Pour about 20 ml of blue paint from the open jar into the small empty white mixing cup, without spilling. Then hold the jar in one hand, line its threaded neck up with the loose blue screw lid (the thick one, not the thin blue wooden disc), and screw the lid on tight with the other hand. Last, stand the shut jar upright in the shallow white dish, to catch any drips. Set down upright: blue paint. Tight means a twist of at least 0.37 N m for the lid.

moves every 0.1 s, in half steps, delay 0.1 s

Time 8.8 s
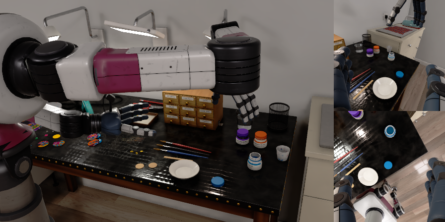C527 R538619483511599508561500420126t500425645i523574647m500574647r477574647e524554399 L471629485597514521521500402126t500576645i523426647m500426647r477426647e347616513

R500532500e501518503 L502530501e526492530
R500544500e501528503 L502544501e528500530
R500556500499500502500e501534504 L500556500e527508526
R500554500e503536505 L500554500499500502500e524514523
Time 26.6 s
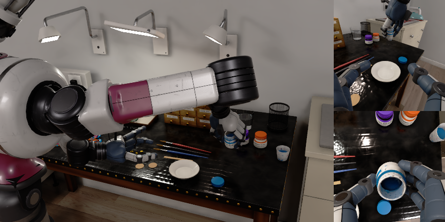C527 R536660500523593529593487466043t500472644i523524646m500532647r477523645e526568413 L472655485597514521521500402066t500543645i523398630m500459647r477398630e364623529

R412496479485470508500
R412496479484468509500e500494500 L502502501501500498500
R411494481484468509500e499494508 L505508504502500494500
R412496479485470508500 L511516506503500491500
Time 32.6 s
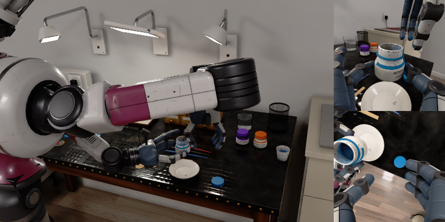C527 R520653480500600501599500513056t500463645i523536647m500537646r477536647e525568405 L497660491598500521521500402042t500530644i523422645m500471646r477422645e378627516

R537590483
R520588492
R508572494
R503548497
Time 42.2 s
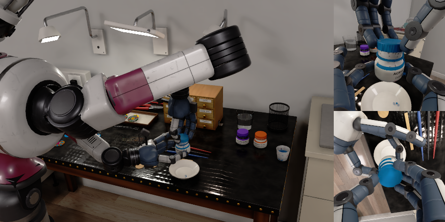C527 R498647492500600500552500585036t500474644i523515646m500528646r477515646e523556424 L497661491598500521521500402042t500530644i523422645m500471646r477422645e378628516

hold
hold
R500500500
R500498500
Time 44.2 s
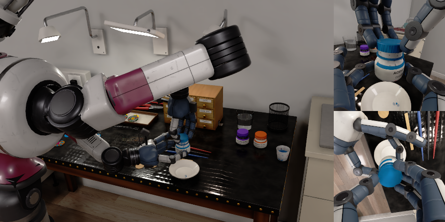C527 R498647492500600500552500585036t500474644i523515646m500528646r477515646e522556424 L497660491598500521521500402042t500530644i523422645m500471646r477422645e378627516

R500504500t500529488m500480494
R500504500
R498504499
hold
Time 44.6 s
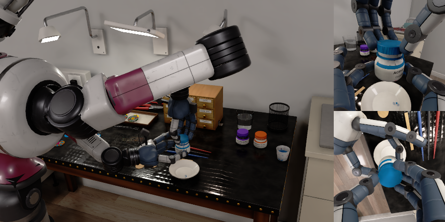C527 R498648492500600500552500585036t500474644i523515646m500528646r477515646e523556424 L497660491598500521521500402042t500530644i523422645m500471646r477422645e378627516

hold
hold
hold
hold
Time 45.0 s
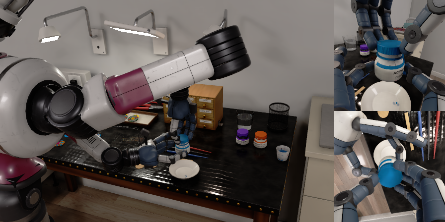C527 R498648492500600500552500585036t500474644i523515646m500528646r477515646e523556424 L497661491598500521521500402042t500530644i523422645m500471646r477422645e378628516

hold
hold
hold
hold
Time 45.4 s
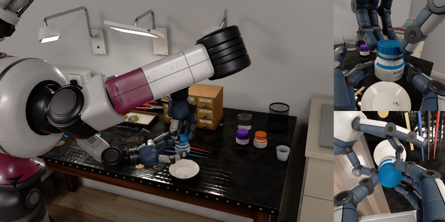C527 R498648492500600500552500585036t500474644i523515646m500528646r477515646e523556424 L497660491598500521521500402042t500530644i523422645m500471646r477422645e378627516

hold
hold
R500502500500508500500
R500502500500530500500
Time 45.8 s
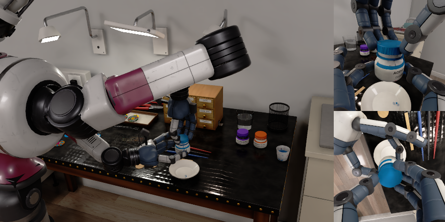C527 R498648492500600500553500585036t500474644i523515646m500528646r477515646e523556424 L497660491598500521521500402042t500530644i523422645m500471646r477422645e378627516

R500502500500556500500
R500502500500584500500
R500502500499604502500
R499502502499612502500
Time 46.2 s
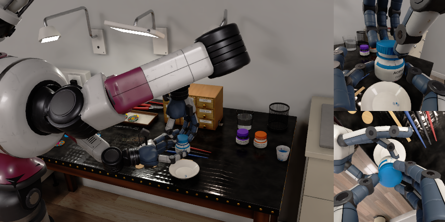C527 R498648492500600500590500543036t500474644i523515646m500528646r477515646e522555425 L497660491598500521521500402042t500530644i523422645m500471646r477422645e378627516

R499502502500612500500
R500500500500612500500
R500500500500612500500
R500502500500612500500
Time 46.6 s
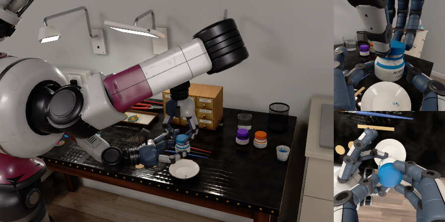C527 R498648492500600500596500473036t500474644i523515646m500528646r477515646e521553425 L497660491598500521521500402042t500530644i523422645m500471646r477422645e378627516

R500502500500612500500
R500502500500612500500
R500500500500612500500
R502500501500612500500
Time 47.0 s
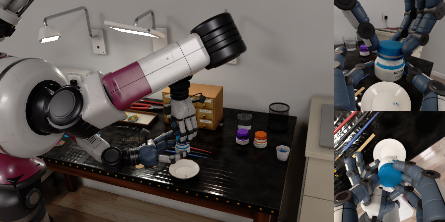C527 R498648492500600500536500407036t500474644i523515646m500528646r477515646e520550427 L497660491598500521521501402042t500530644i523422645m500471646r477422645e378627516

R502502501500612500500
R501502498500612500500
R501500498501612498500
R501500498501612498500
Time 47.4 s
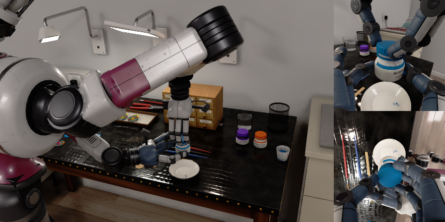C527 R498648492500600500466500406036t500474644i523515646m500528646r477515646e519547428 L497660491598500521521501402042t500530644i523422645m500471646r477422645e378627516

R501502498500606500500
R500502500500594500500
R501500498500576500500
R500500500500558500500
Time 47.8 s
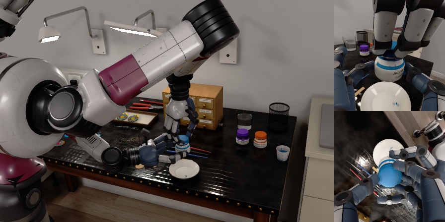C527 R499648492500600500409500458036t500474644i523515646m500528646r477515646e516543430 L497660491598500521521500402042t500530644i523422645m500471646r477422645e378627516

R501502498500546500500
R501502498500542500500
R500500500500540500500
R500500500500540500500
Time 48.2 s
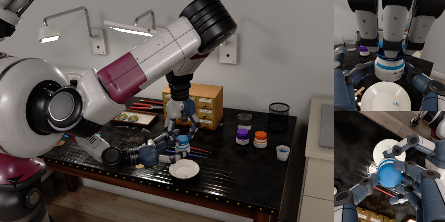C527 R499649492500600500401500485036t500474644i523515646m500528646r477515646e515542431 L497660491598500521521501402042t500530644i523422645m500471646r477422645e378627516

R501502498500540500500
R501502498500540500500
R498500499498540499500
R498502499498540499500
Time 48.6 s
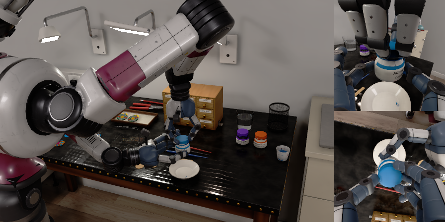C527 R499649492500600500402500519036t500474644i523515646m500528646r477515646e513539433 L497660491598500521521500402042t500530644i523422645m500471646r477422645e378627516

R500502500500540500500
R501500498500542500500 L500498500500498500500
R501500498500538500500 L500498500
R500502500500528500500
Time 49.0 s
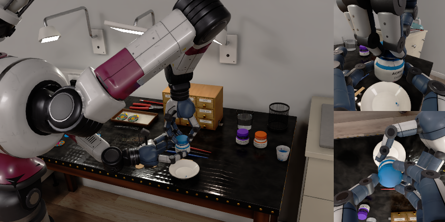C527 R498649492500600500410500543036t500474644i523514646m500528646r477515646e512537434 L497660491598500521521501402042t500530644i523422645m500470647r477422645e378627516

R500502500500520500500
R500500500500500500500 L500500500500500500500
hold
hold
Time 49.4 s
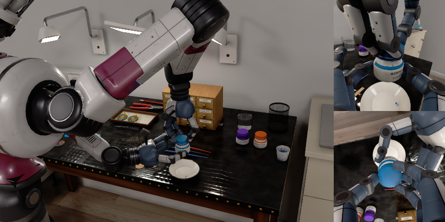C527 R498649492500600500412500548036t500474644i523514646m500528646r477515646e512537434 L497660491598500519519501402042t500529644i523422645m500469647r477422645e378627517

hold
hold
hold
hold
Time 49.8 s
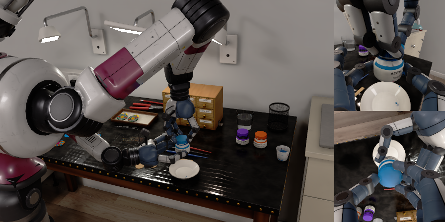C527 R498649492500600500412500548036t500474644i523514646m500528646r477515646e512537434 L497660491598500519519501402042t500529644i523422645m500469647r477422645e378627517

hold
hold
hold
Lt500477493m500539484
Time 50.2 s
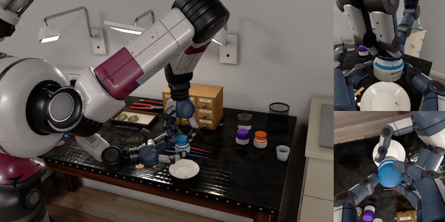C527 R498649492500600500412500548036t500474644i523514646m500528646r477515646e512537434 L497660491598500519519501402042t500529644i523422645m500469647r477422645e378627517

Lt500492498m500515497
Lt500501500m500499500
Lt500502500m500499500
Lt500503500m500498499
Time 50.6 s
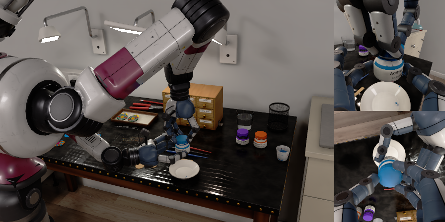C527 R498649492500600500412500548036t500474644i523515646m500528646r477515646e512537434 L497660491598500520520501402046t500531644i523422645m500467648r477422645e378627517

Lt500504500m500497499
Lt500510501i500488493m500492499r500488493
Lt500511501i500486492m500493500r500486492
Lt500507501i500486492m500496500r500486492
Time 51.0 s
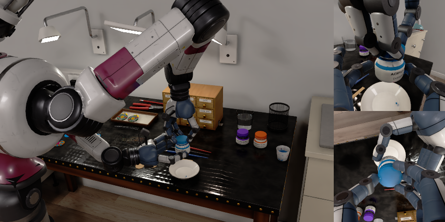C527 R498649492500600500413500549036t500474644i523515646m500528646r477515646e512537434 L497660491598500520520501402057t500537644i523416643m500462647r477416643e378627516

Li500487491r500487491
L498500499i500490492r500490492
L489500496i500495496r500495496
L473500493i500496497r500496497
